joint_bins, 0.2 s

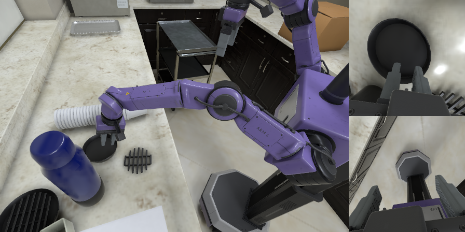R joints 145 3 73 61 94 136 -173, 424 22 372, 0 1 -100, -1 -100 -1, 94. L joints 118 0 -26 52 32 -66 -37, 684 414 59, 19 23 -95, -59 -75 -30, 23. Torso joints 725. Camera 302 627 636, 29 -61 -74, -86 -50 7

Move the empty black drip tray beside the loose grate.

128 127 128 127 128 128 128 255 130 121 128 140 129 137 127 64 128
